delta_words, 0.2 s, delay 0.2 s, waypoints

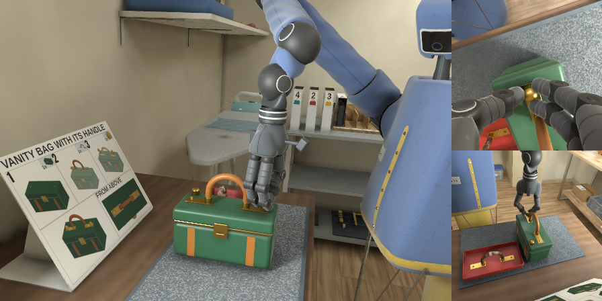R 108 333 791, 0 100 -1, -57 -1 -82, 7, tips 0 -14 176, 15 16 177, -15 14 177. Camera 496, 1 27 96, 100 -5 0

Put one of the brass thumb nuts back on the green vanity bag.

R right 0 cw 6 open 6t500497500i500503500m500504500
